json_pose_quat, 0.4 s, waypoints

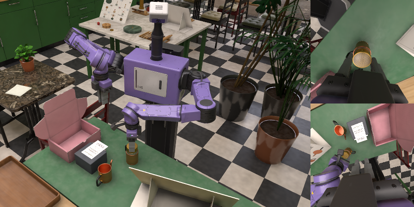R 444 -107 340, 0 0 -100, -37 -93 0, 16. L 446 43 113, 0 0 -100, 90 43 0, 55. Base. Camera 1367 506 1089, -77 -29 -57, -38 92 4
{"right": {"position": [0.444, -0.107, 0.340], "rotation": [0.001, -0.982, 0.188, 0.000], "gripper": 0.016}, "left": {"position": [0.446, 0.043, 0.113], "rotation": [0.003, 0.535, 0.845, -0.001], "gripper": 0.055}, "base": [0.000, 0.000, 0.000]}

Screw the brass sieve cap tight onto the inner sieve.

{"right": {"position": [0.445, -0.107, 0.339], "gripper": 0.015}, "left": {"position": [0.446, 0.044, 0.116], "rotation": [-0.001, 0.530, 0.848, -0.002], "gripper": 0.068}}
